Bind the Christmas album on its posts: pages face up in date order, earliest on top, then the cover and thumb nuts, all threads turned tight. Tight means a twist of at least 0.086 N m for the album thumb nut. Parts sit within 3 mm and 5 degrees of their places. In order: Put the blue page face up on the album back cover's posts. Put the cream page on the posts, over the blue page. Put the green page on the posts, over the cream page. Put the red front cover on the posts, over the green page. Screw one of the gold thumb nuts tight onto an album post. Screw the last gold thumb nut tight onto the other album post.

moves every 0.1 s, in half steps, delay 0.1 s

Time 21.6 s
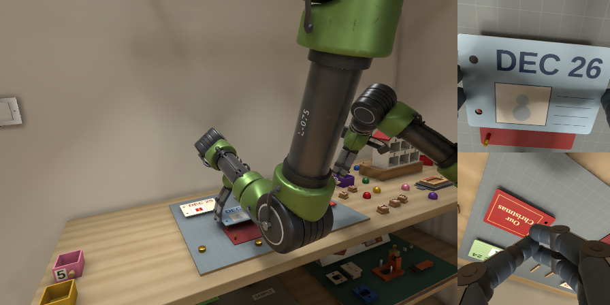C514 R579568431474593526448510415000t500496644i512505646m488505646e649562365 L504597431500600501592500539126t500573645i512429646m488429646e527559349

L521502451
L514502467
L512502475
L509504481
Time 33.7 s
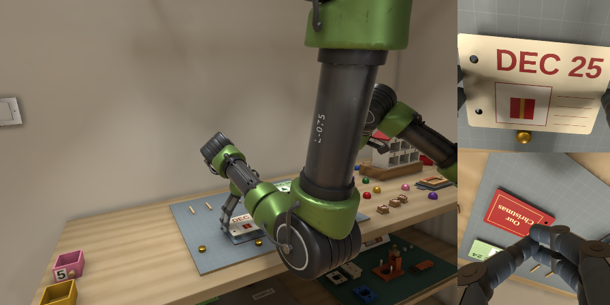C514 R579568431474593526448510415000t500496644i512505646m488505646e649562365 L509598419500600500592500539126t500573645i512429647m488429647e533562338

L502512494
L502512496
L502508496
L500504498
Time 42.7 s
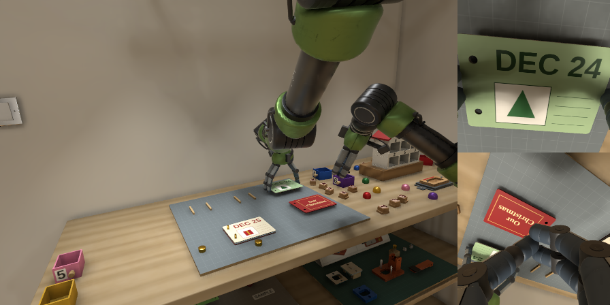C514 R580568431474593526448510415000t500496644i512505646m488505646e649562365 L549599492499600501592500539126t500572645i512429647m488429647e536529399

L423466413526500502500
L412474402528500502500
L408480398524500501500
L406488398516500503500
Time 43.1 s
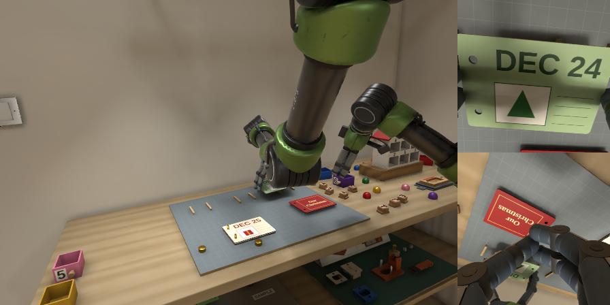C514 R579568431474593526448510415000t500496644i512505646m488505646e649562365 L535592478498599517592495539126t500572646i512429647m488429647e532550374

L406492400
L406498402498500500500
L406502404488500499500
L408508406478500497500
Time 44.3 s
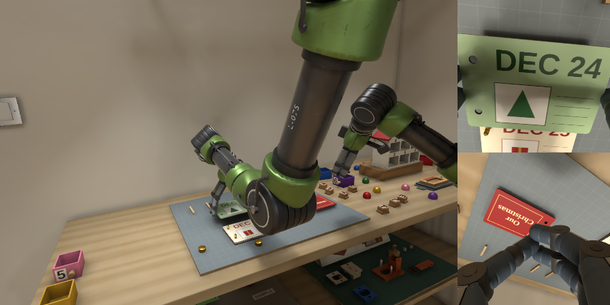C514 R579568431474593526448510415000t500496644i512505646m488505646e649562365 L499596442500600500592500539126t500572646i512429647m488429647e522556359

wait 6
L502498500
hold
hold
L507500484
L516500467
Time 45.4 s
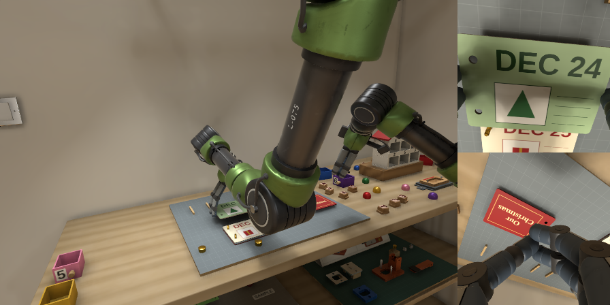C514 R579568431474593526448510415000t500496644i512505646m488505646e649562365 L499596442500600500592500539126t500572646i512429647m488429647e522556359

L528502442
L535504422
L537506416
L535506422498498500500
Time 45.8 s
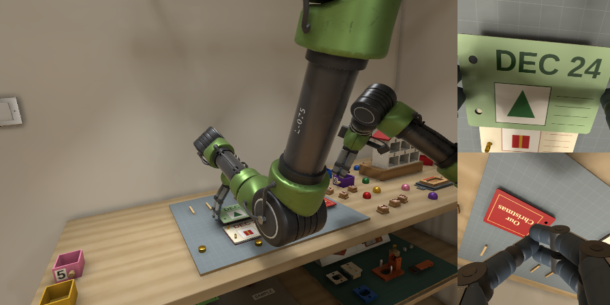C514 R579568431474593526448510415000t500496644i512505646m488505646e649562365 L504597432500600500592500539126t500572646i512429647m488429647e528560349

L528504438
L521502455
L514502467
L512502475
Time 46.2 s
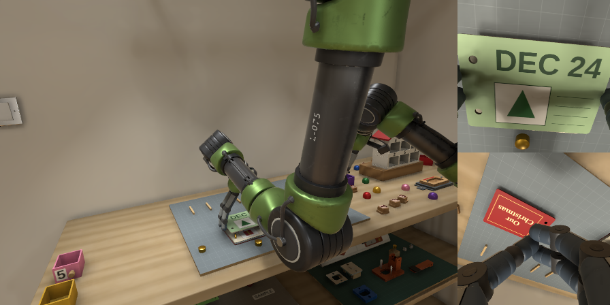C514 R579568431474593526448510415000t500496644i512505646m488505646e649562365 L508597422500600500592500540126t500572646i512429647m488429647e532562341

L509504481
L507504486
L504508492
L502512494
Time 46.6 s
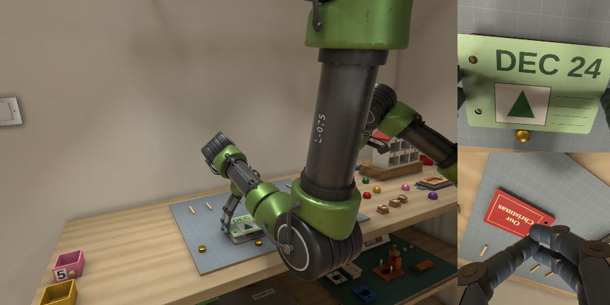C514 R579568431474593526448510415000t500496644i512505646m488505646e649562365 L509598419500600499592500540126t500572646i512429647m488429647e533562338

L502512496
L502508496
L500504498
hold
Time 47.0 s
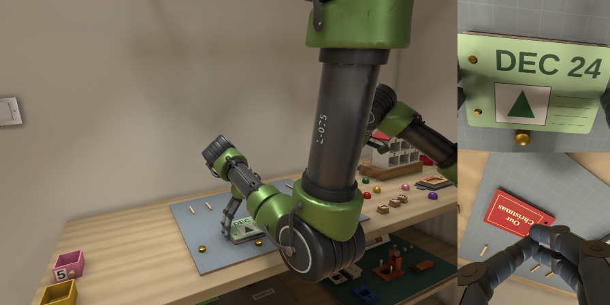C514 R579568431474593526448510415000t500496644i512505646m488505646e649562365 L510600419500600499592500540126t500572646i512429647m488429647e533562338

L500500500
hold
L502500500
hold
L502504498
L502506498
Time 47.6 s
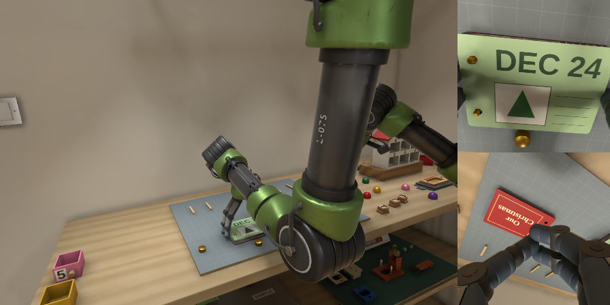C514 R579568431474593526448510415000t500496644i512505646m488505646e649562365 L510601419500600499592500540126t500572646i512429647m488429647e533562338

hold
L500502498
hold
hold
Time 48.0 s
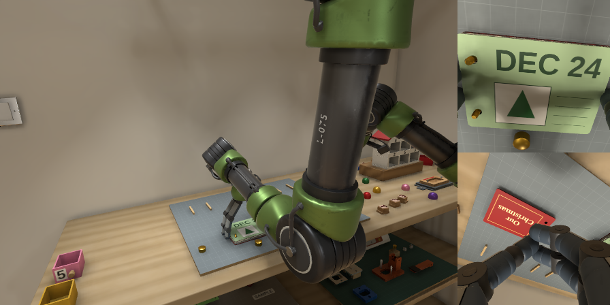C514 R579568431474593526448510415000t500496644i512505646m488505646e649562365 L510601419500600499592500540126t500572646i512429647m488429647e533562338

hold
Lt500496501m500505501
Lt500499501i500501501m500502501
Lt500501500i500499500m500499500
Lt500502500i500497500m500497500
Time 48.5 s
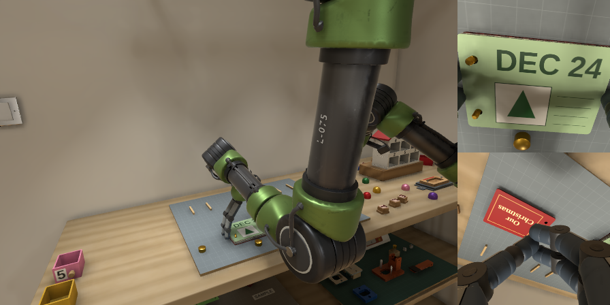C514 R579568431474593526448510415000t500496644i512505646m488505646e649562365 L510601419500600499592500540126t500574645i512428647m488429646e533562338

Lt500503499i500497499m500496499
Lt500504499i500496499m500496499
Lt500507496i500493496m500493496
Lm500494497
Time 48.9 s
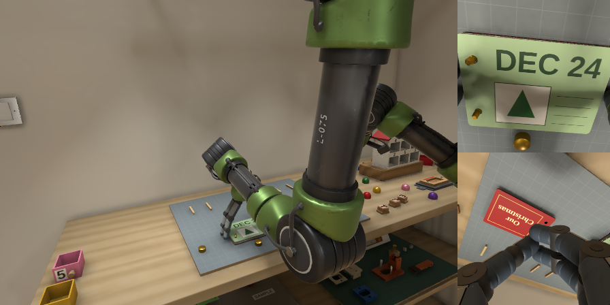C514 R579568431474593526448510415000t500496644i512505646m488505646e649562365 L510601419500600499592500540126t500578644i512423645m488423645e533562338

hold
hold
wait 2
L502496498
L504486500
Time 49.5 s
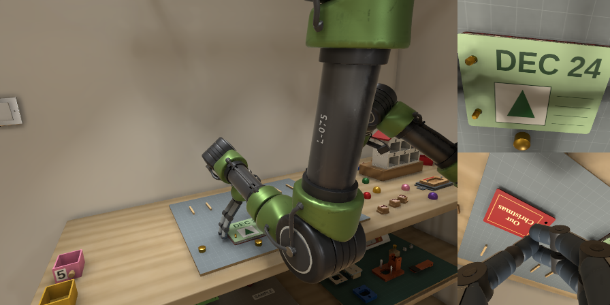C514 R579568431474593526448510415000t500496644i512505646m488505646e649562365 L510601419500600499592500540126t500582641i512419642m488419643e533562338

L508474502502500500500
L527460514508500499500
L549452525516500499500
L578456541526502500500
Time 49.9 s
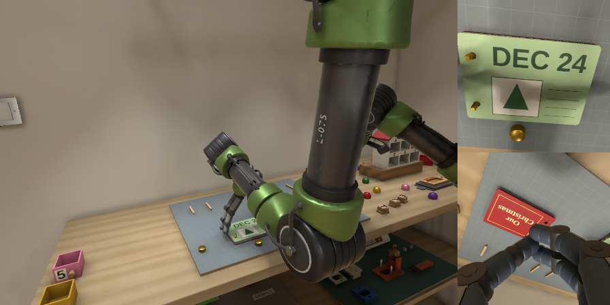C514 R579568431474593526448510415000t500496644i512505646m488505646e649562365 L513596421500600503592499540126t500582641i512419642m488419643e534562337

L601464552532502502500
L614474561532500500500
L620480564526500500500
L620484568518500497500
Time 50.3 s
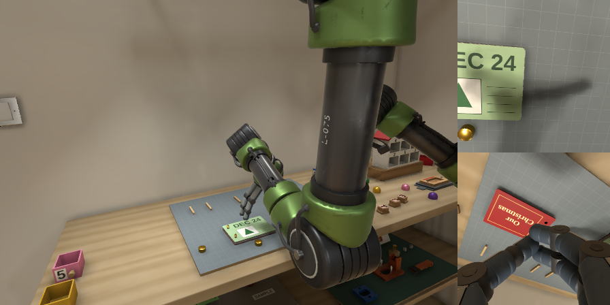C514 R579568431474593526448510415000t500496644i512505646m488505646e649562365 L531591431499598520592493539126t500582641i512419642m488419643e537563334

L622486570512500497500
L622488572506502494500
L620488570500502494500
L610490563496502494500
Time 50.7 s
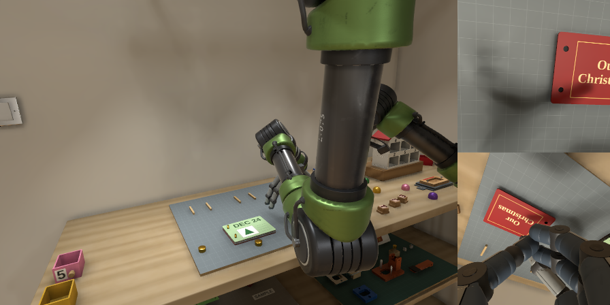C514 R579568431474593526448510415000t500496644i512505646m488505646e649562365 L548589442501597524592490538126t500582641i512419642m488419643e538562338

L597492554494500496500
L572494539494500496500
L547496525
L523496511
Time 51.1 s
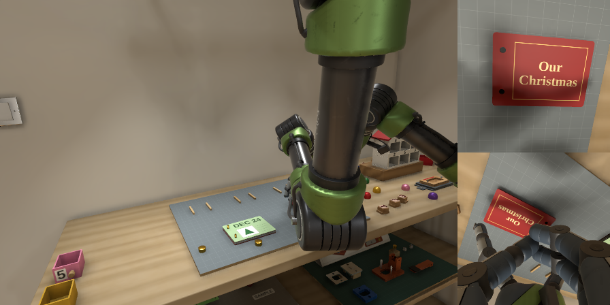C514 R580568431474593526448510415000t500496644i512505646m488505646e649562365 L564588451503598520592489538126t500582641i512419642m488419643e541560350

hold
L504498500
hold
hold
hold
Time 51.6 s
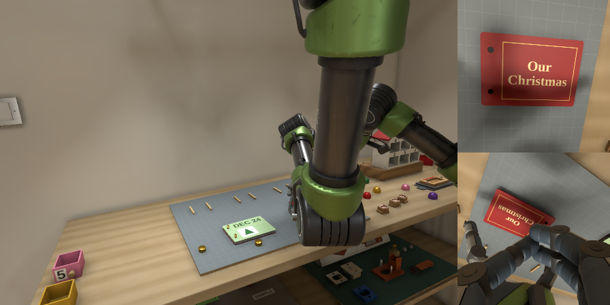C514 R579568431474593526448510415000t500496644i512505646m488505646e649562365 L566588452504598520592488538126t500582641i512419642m488419643e541560351

L500508500494500502500
L500520504488500503500
L501536508478500505500
L503550510472500506500
L503554508472500506500
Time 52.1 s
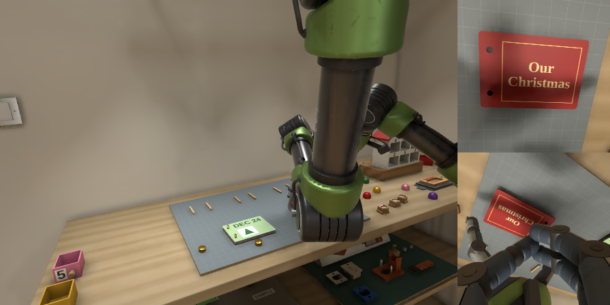C514 R579568431474593526448510415000t500496644i512505646m488505646e649562365 L566592453502599512592493539126t500582641i512419642m488419643e542558357

L504552506478500505500
L502540502488500503500
L500528500
L500514498
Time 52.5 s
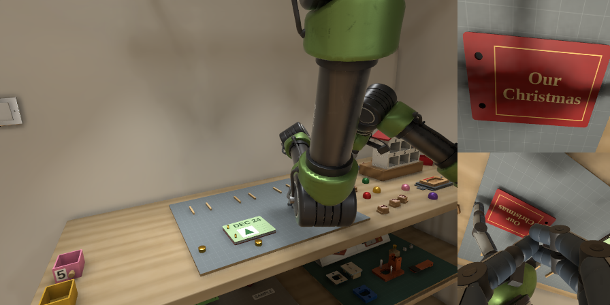C514 R579568431474593526448510415000t500496644i512505646m488505646e649562365 L566600454499600500592501539126t500582641i512419642m488419643e542556362

hold
hold
hold
hold
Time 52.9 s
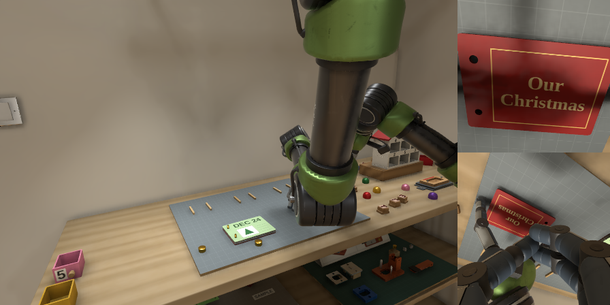C514 R579568431474593526448510415000t500496644i512505646m488505646e649562365 L566602454499600500592501539126t500582641i512419642m488419643e542556361

Lt500497502i500504502m500506503
hold
Lt500497502i500504502m500506503
Lt500497502i500503502m500505502
Lt500496502i500503502m500504501
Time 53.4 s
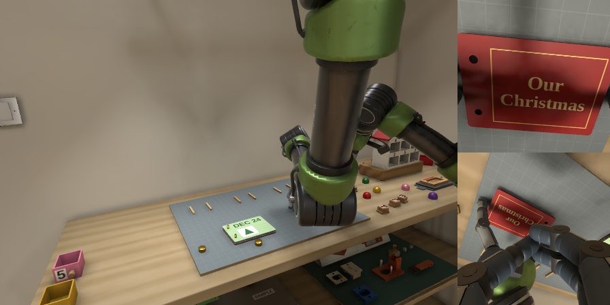C514 R579568431474593526448510415000t500496644i512505646m488505646e649562365 L566602454499600500592501539126t500579643i512423644m488425646e542556361

Lt500496502i500503502m500505500
Lt500496501i500504501m500505500
Lt500496501i500504501m500505500
Lt500498501i500506501m500500501
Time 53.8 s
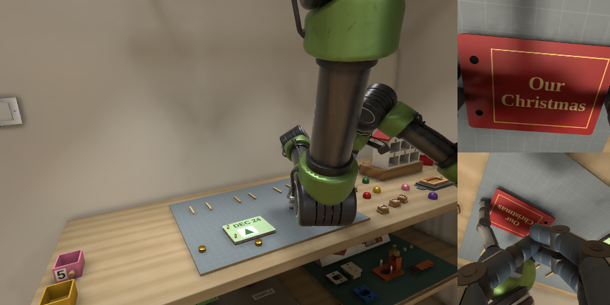C514 R579568431474593526448510415000t500496644i512505646m488505646e649562365 L566602454499600500592501539126t500575645i512428646m488430646e542556361

Li500505500m500500501
Lt500498501i500501500m500502501
Lt500493502i500501501m500506501
Lt500491503i500503502m500507501
Li500505502
hold
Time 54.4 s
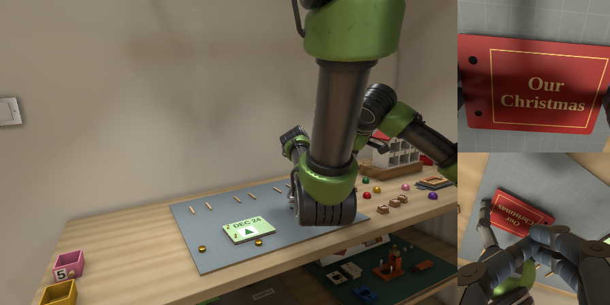C514 R579568431474593526448510415000t500496644i512505646m488505646e649562365 L566602454499600500592501539126t500574645i512429647m488430646e542556361

Lt500494502
Lm500507502
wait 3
L498488498
L492476498502500500500
L474462492506500500500
L453456487512500501500
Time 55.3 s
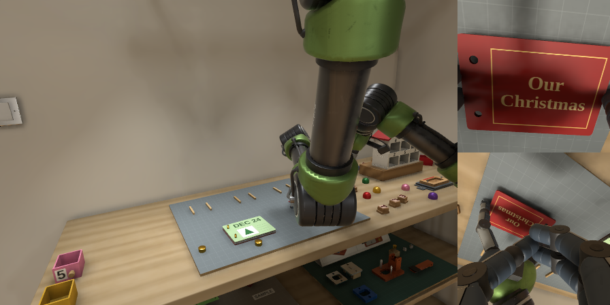C514 R579568431474593526448510415000t500496644i512505646m488505646e649562365 L566600454499600501592500539126t500574645i512429647m488430646e542556361

L423458481520500501500
L397466476526500502500
L381474475528500502500
L375482474526500502500
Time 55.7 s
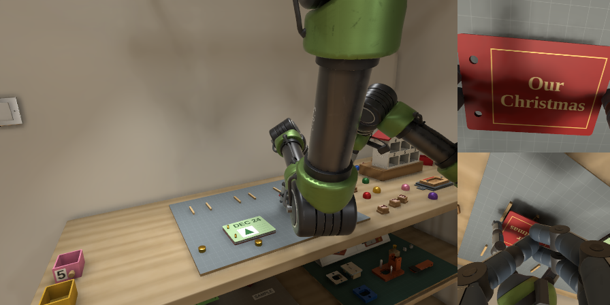C514 R580568431474593526448510415000t500496644i512505646m488505646e649562365 L555594452499599510592497539126t500574645i512429647m488430646e539559355

L373488474518500501500
L373494474
L373498476498500500500
L373502476488500499500
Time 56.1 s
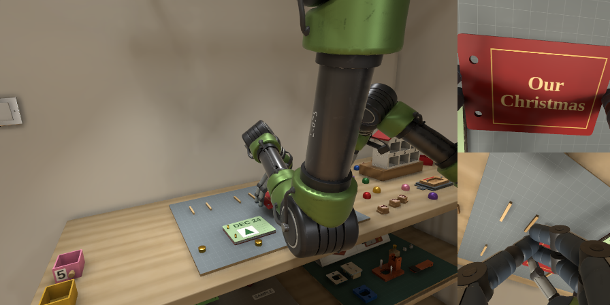C514 R579568431474593526448510415000t500496644i512505646m488505646e649562365 L531591447499598522592492538126t500574645i512429647m488430646e534560347

L375508478478500499500
L379512478472498500500
L393514481472498500500
L411514484476500500500
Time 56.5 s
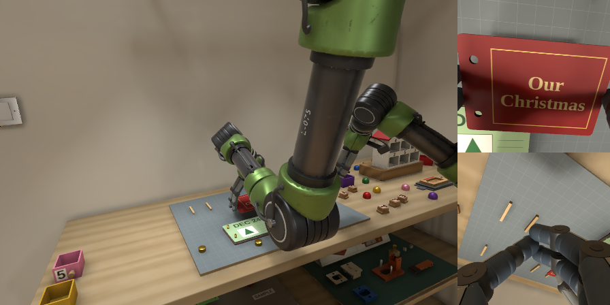C514 R579568431474593526448510415000t500496644i512505646m488505646e649562365 L510593444500599510592496539126t500574645i512429647m488430646e526558355

L439514488482500501500
L464512492
L484508495
Lm500508502
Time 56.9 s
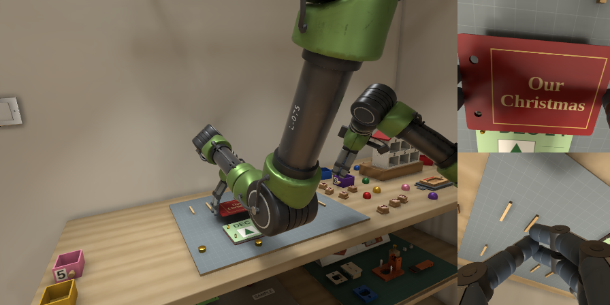C514 R579568431474593526448510415000t500496644i512505646m488505646e649562365 L500596442500600501592500540126t500574645i512429647m488430646e522556359

hold
hold
L507500486
L514502469
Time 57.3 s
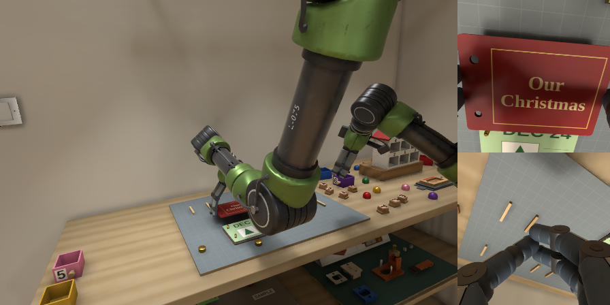C514 R579568431474593526448510415000t500496644i512505646m488505646e649562365 L499596442500600500592500540126t500574645i512430647m488430646e522556359

L526504441
L533504420502500498500
L537504414
L535504420504500498500
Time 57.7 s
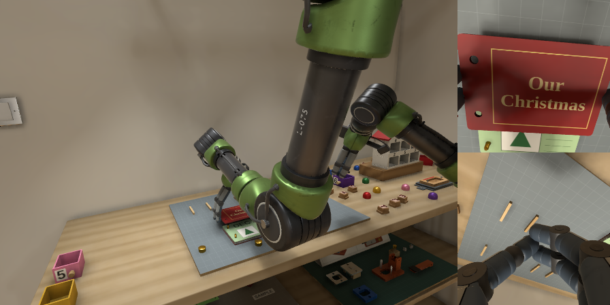C514 R579568431474593526448510415000t500496644i512505646m488505646e649562365 L503597432500600501592500539126t500574645i512430647m488430646e526559352

L528504438
L521504453
L514502467
L512502475
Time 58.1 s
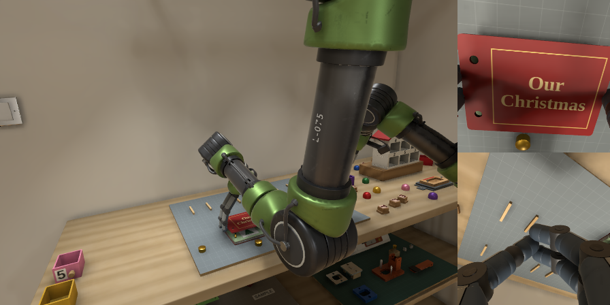C514 R579568431474593526448510415000t500496644i512505646m488505646e649562365 L508598421500600503592498539126t500574645i512430647m488430646e532562339

L507502482
L507506486
L505510490
L502514494
